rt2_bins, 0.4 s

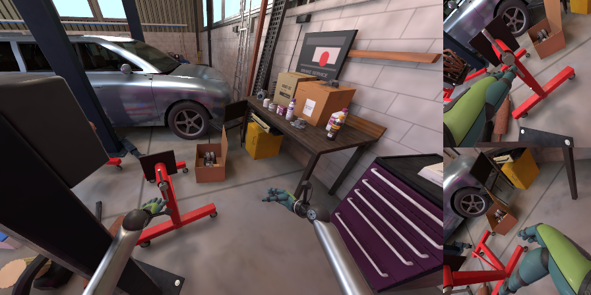R 610 -114 875, 20 91 -36, 84 -35 -42, 96, tips 15 -12 123, 21 106 124, 4 106 125, -13 107 122, -28 104 102. L 443 381 784, 4 -3 -100, -89 -46 -2, 28, tips 55 -104 74, 26 -141 100, 4 -153 102, -17 -145 97, -40 -123 85. Camera 136 17 1468, 80 16 -58, 19 -98 0

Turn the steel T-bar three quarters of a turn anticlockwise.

1 128 128 128 128 128 128 0 128 128 128 128 128 128 128 128 128 128 128 128 128 128 128 128 128 128 128 128 128 178 128 128 128 128 128 128 128 128 128 128 128 128 128 128 128
